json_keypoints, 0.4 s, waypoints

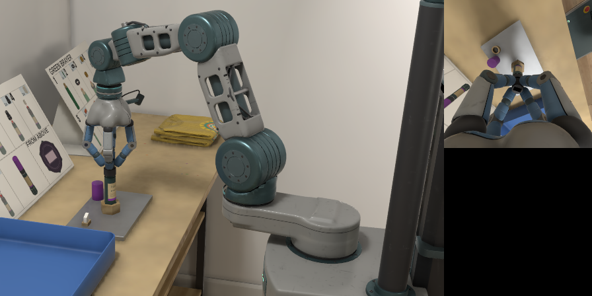R 577 -205 150, 0 0 -100, -21 98 0, 19, tips 0 -20 156, 18 0 157, 0 18 157, -19 0 157. Base. Camera 142 1242 761, 11 -93 -36, -99 -13 5
{"arm": {"points": [576.8, -205.5, 270.4, 580.9, -224.0, 150.3, 572.8, -186.2, 150.4], "thumb": [0.0, -19.8, 156.5], "index": [17.8, 0.0, 157.2], "middle": [0.0, 17.8, 156.8], "ring": [-18.9, 0.0, 156.9]}, "base": [0.0, 0.0, 0.000]}

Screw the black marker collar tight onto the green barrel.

{"arm": {"points": [577.5, -205.7, 270.5, 571.5, -215.3, 150.6, 583.3, -196.1, 150.5], "thumb": [0.0, -10.2, 151.5], "index": [1.4, 0.0, 148.0], "middle": [0.0, 2.4, 148.1], "ring": [-2.9, 0.0, 148.2]}, "base": [0.2, 0.0, 0.000]}
